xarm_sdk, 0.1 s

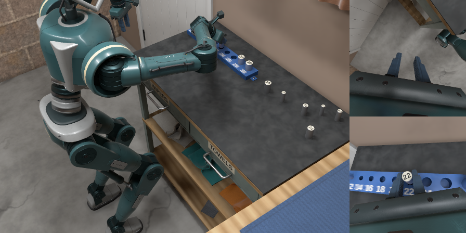R 645 -27 865, 69 18 -70, 25 -97 -1, 21. L 350 335 865, 10 0 -100, -86 -51 -8, 30. Base. Camera -279 -1203 1884, 34 62 -71, 84 -54 -6
right.set_servo_cartesian([645.4, -26.5, 864.7, -179.5, -45.3, 14.1])
right.set_gripper_position(163)
left.set_servo_cartesian([349.9, 335.4, 865.4, -175.3, -2.9, -59.4])
left.set_gripper_position(232)
base.move(0.0, 0.0, 0.0)

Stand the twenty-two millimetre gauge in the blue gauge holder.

right.set_servo_cartesian([644.7, -25.8, 863.7, -179.5, -45.3, 14.1])
right.set_gripper_position(3)
left.set_servo_cartesian([349.6, 335.3, 865.6, -175.3, -2.9, -59.4])
base.move(0.1, 0.0, 0.0)
